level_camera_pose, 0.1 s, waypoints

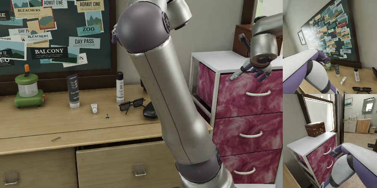R 397 377 1081, -33 75 57, 86 -1 50, 106, tips 16 -12 136, 28 115 137, 5 116 138, -18 116 134. L -19 242 1003, -11 83 55, 81 39 -43, 106, tips 17 12 136, 28 -115 137, 6 -116 138, -18 -116 134. Camera 604, 0 39 92, 100 -1 0
R599594520467575557586499550106t500500500i500500500m500500500r500500500 L495561501489583555581539457106t500500500i500500500m500500500r500500500

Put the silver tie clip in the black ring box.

L495561501489583555581539457105m500519500r501510502
